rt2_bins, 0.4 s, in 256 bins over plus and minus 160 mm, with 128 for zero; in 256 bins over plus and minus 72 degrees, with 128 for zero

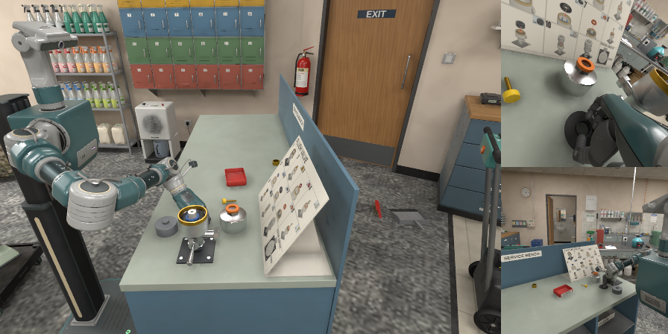R 511 -100 8, 6 12 -99, 77 -64 -2, 18, tips 17 23 107, 17 68 108, 6 44 65, -10 42 58, -21 41 52. Base. Camera 701 -906 648, -1 89 -46, 100 0 -1

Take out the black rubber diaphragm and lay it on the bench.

0 127 128 125 130 127 129 200 130 125 130 128 133 129 128 128 128 128 128 128 128 128 128 128 128 128
